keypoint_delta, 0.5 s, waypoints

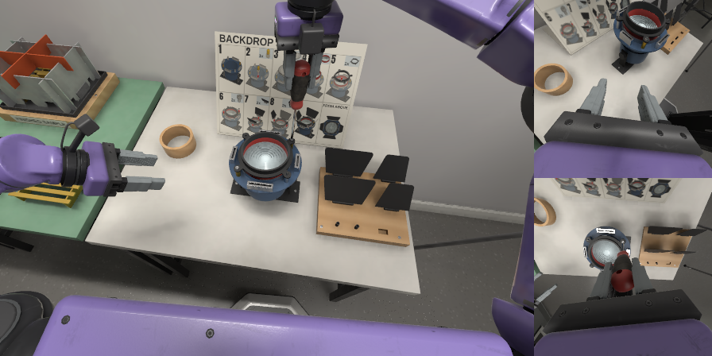R 61 308 402, 0 100 0, 100 0 9, 32. L -242 452 287, 69 64 34, 45 0 -90, 56. Base. Head 4 59. Camera 1415, 0 86 52, 100 0 0

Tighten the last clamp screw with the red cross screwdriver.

R498500499542501465462501536 L500500500 B500500500
